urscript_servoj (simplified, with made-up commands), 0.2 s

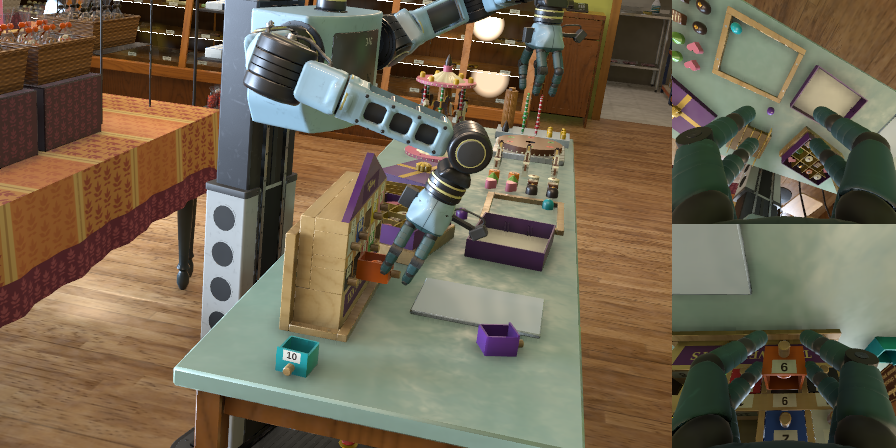R joints 102 61 -118 90 -80 94 -77, 423 -375 100, -35 -10 -93, 24 -97 1, 30, tips 19 -23 131, 19 23 131, -19 28 132, -19 -28 132. L joints 134 62 -111 107 -66 101 -6, 424 278 318, 0 0 -100, 64 -77 0, 54, tips 19 36 131, 19 -35 131, -19 -35 131, -19 36 131. Torso joints 733. Base. Camera 900 -1552 582, -43 84 -32, 87 48 9
right: servoj([1.7879, 1.0602, -2.0575, 1.5792, -1.3891, 1.6375, -1.3456])
right: rq_move(186)
right: set_thumb([0.019, -0.023, 0.131])
right: set_index([0.019, 0.023, 0.131])
right: set_middle([-0.019, 0.028, 0.132])
right: set_ring([-0.019, -0.028, 0.132])
left: servoj([2.3349, 1.0770, -1.9452, 1.8690, -1.1545, 1.7610, -0.1124])
left: rq_move(131)
left: set_thumb([0.019, 0.036, 0.131])
left: set_index([0.019, -0.035, 0.131])
left: set_middle([-0.019, -0.035, 0.131])
left: set_ring([-0.019, 0.036, 0.131])
set_torso([0.733])
set_base([0.000, 0.000, 0.0000])

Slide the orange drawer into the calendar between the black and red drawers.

right: servoj([1.8028, 1.1127, -2.0628, 1.6483, -1.4134, 1.6380, -1.3239])
right: set_middle([-0.019, -0.013, 0.113])
right: set_ring([-0.019, 0.014, 0.113])
left: servoj([2.3355, 1.0774, -1.9450, 1.8702, -1.1543, 1.7613, -0.1116])
left: set_middle([-0.019, -0.036, 0.131])
set_base([0.000, 0.000, -0.0003])
